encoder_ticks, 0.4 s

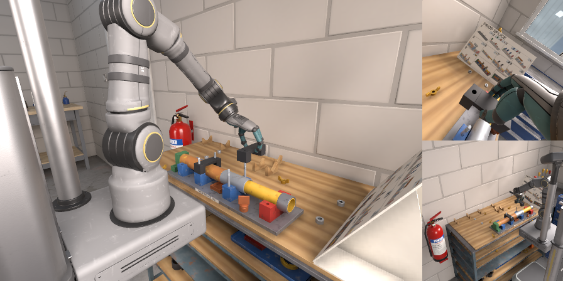R joints -24 -1 -12 130 -53 59 136, 407 -54 189, 25 -6 -97, 3 -100 6, 30, tips 12 17 104, 17 59 106, 3 60 105. Torso joints 575. Base. Camera -129 -468 411, 63 72 -28, 74 -67 -4
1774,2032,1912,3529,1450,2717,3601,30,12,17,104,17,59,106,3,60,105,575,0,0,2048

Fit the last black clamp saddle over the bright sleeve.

1734,2000,1962,3605,1473,2753,3694,16,14,39,98,17,44,102,3,52,103,575,0,0,2048
